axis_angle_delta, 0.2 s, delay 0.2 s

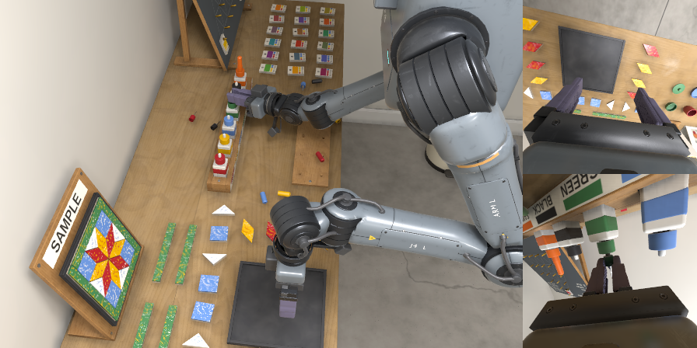R 431 -374 119, 88 -43 -20, 44 90 0, 14. L 221 290 209, 0 0 -100, 0 100 0, 94. Base. Camera 218 822 1119, 7 -67 -74, -99 -11 0

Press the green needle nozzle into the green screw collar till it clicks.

right position: -0.4 0.1 -1.7; rotation: 0.35 0.94 -0.01 2.3; gripper: 0.0
left position: 0.0 0.0 0.0
base: 0.0 0.0 0.0
